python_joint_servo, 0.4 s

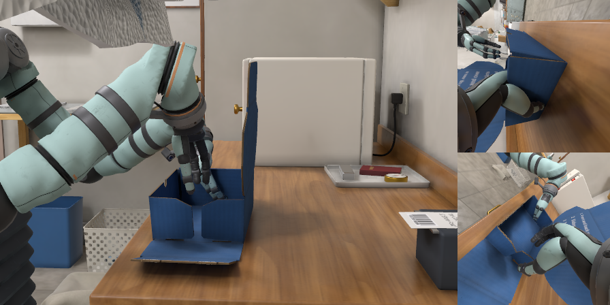R joints 52 28 -11 93 107 -118 -4, 534 -128 101, 13 -1 -99, 11 99 1, 50, tips 12 8 104, 17 71 105, 3 71 106. L joints 37 16 -9 98 75 -92 -44, 557 94 20, 54 -4 -84, 0 100 -5, 3, tips 13 -26 104, 18 -41 105, 6 -42 104. Torso joints 233. Base. Camera 645 -999 298, -7 98 -17, 100 7 0
right.servo_j([0.912, 0.497, -0.198, 1.629, 1.870, -2.068, -0.073])
right.gripper.move(0.050)
right.move_thumb(0.012, 0.008, 0.104)
right.move_index(0.017, 0.071, 0.105)
right.move_middle(0.003, 0.071, 0.106)
left.servo_j([0.637, 0.281, -0.165, 1.717, 1.311, -1.604, -0.766])
left.gripper.move(0.003)
left.move_thumb(0.013, -0.026, 0.104)
left.move_index(0.018, -0.041, 0.105)
left.move_middle(0.006, -0.042, 0.104)
torso.move(0.233)
base.move(0.000, 0.000, 0.000)

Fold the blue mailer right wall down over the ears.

right.servo_j([0.843, 0.607, -0.173, 1.733, 1.892, -2.017, 0.194])
right.gripper.move(0.051)
left.servo_j([0.620, 0.272, -0.159, 1.703, 1.294, -1.566, -0.822])
left.gripper.move(0.000)
left.move_thumb(0.018, -0.061, 0.085)
left.move_index(0.015, -0.018, 0.091)
left.move_middle(0.005, -0.034, 0.098)
